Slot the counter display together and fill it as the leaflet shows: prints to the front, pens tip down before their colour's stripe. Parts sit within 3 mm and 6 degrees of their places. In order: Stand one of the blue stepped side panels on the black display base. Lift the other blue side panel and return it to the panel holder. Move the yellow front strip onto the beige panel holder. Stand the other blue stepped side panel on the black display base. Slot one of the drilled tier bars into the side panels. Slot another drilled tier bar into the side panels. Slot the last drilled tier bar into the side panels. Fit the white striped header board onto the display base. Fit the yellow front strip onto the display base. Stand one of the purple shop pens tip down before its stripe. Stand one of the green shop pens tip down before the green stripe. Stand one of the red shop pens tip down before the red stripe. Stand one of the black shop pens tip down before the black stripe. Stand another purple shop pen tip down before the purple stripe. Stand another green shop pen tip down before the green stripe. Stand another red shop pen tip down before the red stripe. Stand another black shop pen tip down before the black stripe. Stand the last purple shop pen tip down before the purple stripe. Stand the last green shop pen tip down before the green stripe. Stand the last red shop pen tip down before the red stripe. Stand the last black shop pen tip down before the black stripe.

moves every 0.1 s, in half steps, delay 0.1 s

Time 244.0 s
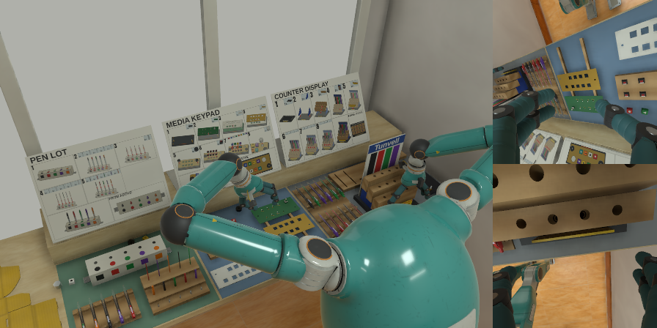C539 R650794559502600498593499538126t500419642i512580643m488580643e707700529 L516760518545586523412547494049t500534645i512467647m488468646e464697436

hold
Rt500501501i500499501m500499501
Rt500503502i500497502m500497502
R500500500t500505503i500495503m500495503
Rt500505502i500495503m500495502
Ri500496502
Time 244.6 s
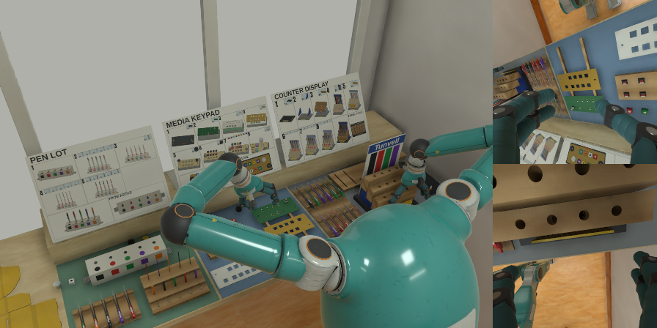C539 R650794559502600498593499538126t500421644i512579644m488579645e707700529 L516760518545586522412547494049t500534645i512467647m488468646e464697436

Rm500498501
hold
hold
R486464489t500505500i500495500m500495500
R473428479497500500500t500513500i500488500m500488500
R469414475t500512500i500488500m500489500
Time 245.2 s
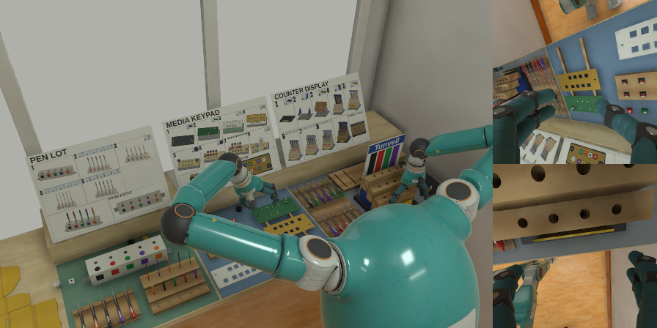C539 R649791558502600498593499538126t500426645i512573647m488573647e707700528 L516760518545587522412547494049t500534645i512467647m488468646e464697436

R470416476t500510500i500489500m500489500
R470416476499500499500t500507500i500489500m500489500
R472424478496500499500t500505500i500489500m500489500
R483454486t500505500i500489500m500489500
R493486496t500506500i500489500m500489500
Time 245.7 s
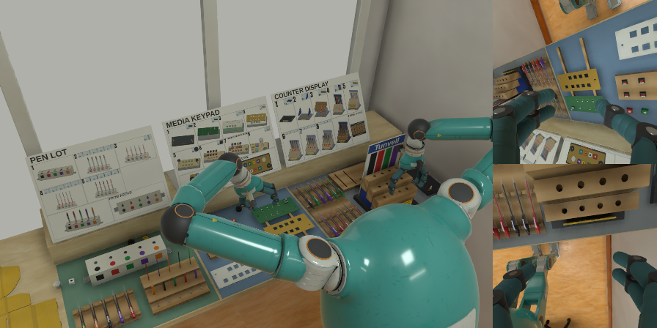C539 R641768551503600496593499538094t500443646i512553647m488554647e708696526 L516760518545586522412547494049t500534645i512467647m488468646e464697436

Rt500507500i500489500m500489500
R501500501t500508500i500488500m500489500
Rt500509500i500488500m500489500
R500500500t500509500i500488500m500488500 B500502500
Rt500509500i500488500m500488500 B501505500
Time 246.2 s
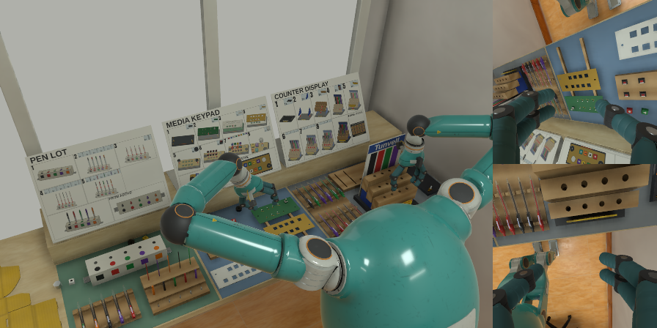C539 R641766551503600495593499538067t500453646i512536647m488537647e708696526 L516760518545586522412547494049t500534645i512467647m488468646e464697436

Rt500510500i500488500m500487500 B501509500
Rt500512500i500487500m500487500 B502513500
Rt500512500i500494500m500492500 B502518500
Rt500513500i500494500m500494500 B502521500
Rt500513500i500496500m500496500 B503524500
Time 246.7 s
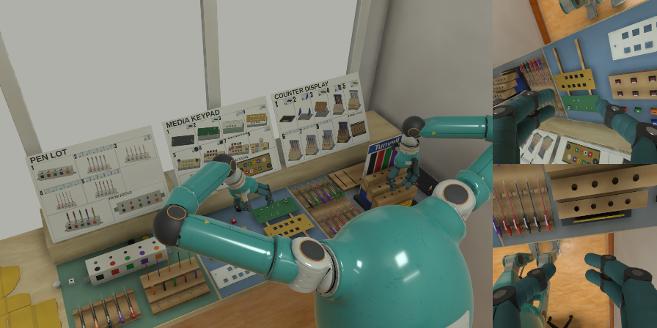C539 R635766549503600495593499538033t500469646i512519647m488520647e702696524 L511760516545587522412547494049t500534645i512467647m488468646e459697434

Rt500502499i500497499m500497499 B504527501
Rt500504498i500494498m500494498 B504530501
Rt500502500i500499500m500499500 B504533500
Rt500506499i500498499m500497499 B504535500
Rt500508498i500496499m500496499 B504536500
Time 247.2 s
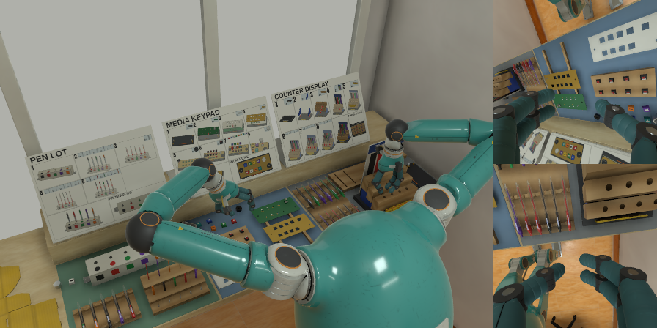C539 R620766544503600495592499538016t500480645i512514646m488514646e687696519 L496760511545587522412547494049t500534645i512467647m488468646e444697429

Rt500510497i500493498m500493498 B504536500
Rt500498501i500502501m500502501 B505536500
Rt500496502m500505501 B505537501
Rt500496502 B504537501
Ri500503501 B504536500
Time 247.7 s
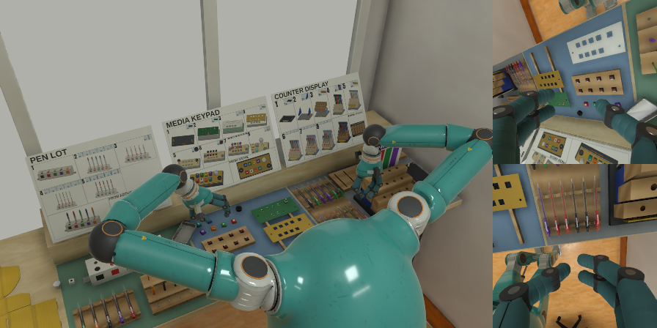C539 R601766537503600495592499538011t500485644i512512646m488512646e668696512 L477760504545587523412547493049t500534645i512467647m488468646e424697422

B504534500
B504532500
B504530500
B504528500
B503525501
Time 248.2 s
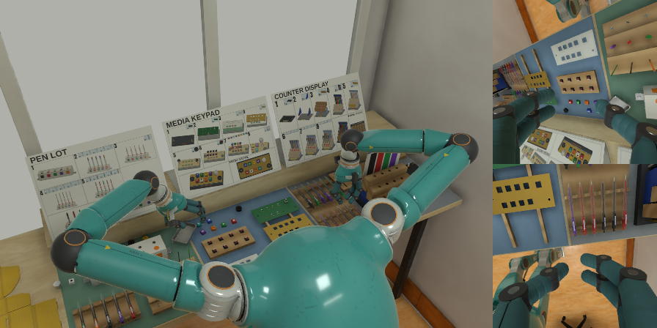C539 R583766530503600495592499538014t500484645i512515647m488515646e650696506 L459760497545586523412547493049t500534645i512467647m488468646e407697415

B502521501
B502518500
B502514500
B501510500
B501506500
